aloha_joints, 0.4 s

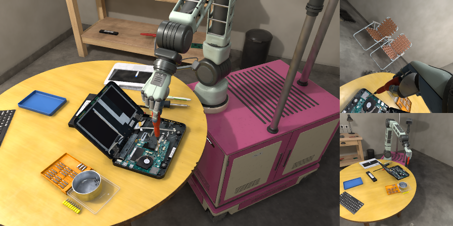R joints 66 -2 105 111 3 26 -7, 695 303 999, 12 2 -99, 73 67 10, 2, tips 14 33 104, 16 62 108, 5 34 53, -8 32 49, -18 32 45. Camera 917 862 1523, -32 -68 -66, -91 42 0
[1.153, -0.038, 1.824, 1.929, 0.054, 0.453, -0.118, 0.03, 0.014, 0.033, 0.104, 0.016, 0.062, 0.108, 0.005, 0.034, 0.053, -0.008, 0.032, 0.049, -0.018, 0.032, 0.045]

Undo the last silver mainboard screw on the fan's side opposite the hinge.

[1.026, -0.237, 1.673, 1.904, -0.242, 0.559, 0.603, 0.00, 0.015, 0.045, 0.099, 0.016, 0.050, 0.106, 0.004, 0.033, 0.053, -0.008, 0.032, 0.050, -0.017, 0.032, 0.045]
